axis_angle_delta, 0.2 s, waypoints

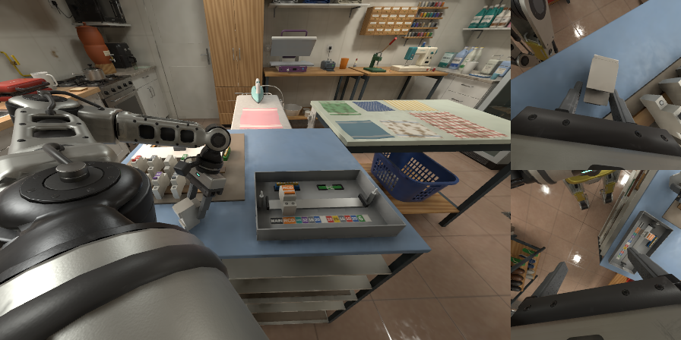R 279 -42 443, 0 0 -100, 0 100 0, 110. L 175 400 43, -50 -4 -87, -7 100 0, 49. Base. Head 48 39. Camera 97 64 426, 52 58 -63, 74 -67 0

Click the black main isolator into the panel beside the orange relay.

right position: 0.0 0.0 0.0
left position: 0.0 0.0 0.0; gripper: 2.4
base: 0.0 0.0 0.0
head: 0.0 -0.1
